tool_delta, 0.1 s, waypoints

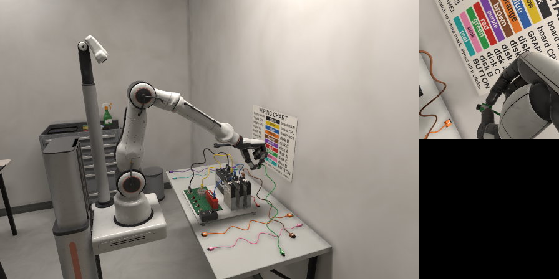R 257 528 1240, 45 88 -13, 67 -24 70, 0, tips 24 50 155, 26 79 158, 9 64 89, -15 61 79, -31 60 72. Base. Camera 814, 0 29 96, 100 1 0

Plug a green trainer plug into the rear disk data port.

R509500503496494490499t503518491i503484491m500500499r500500500l500500499 B500499500
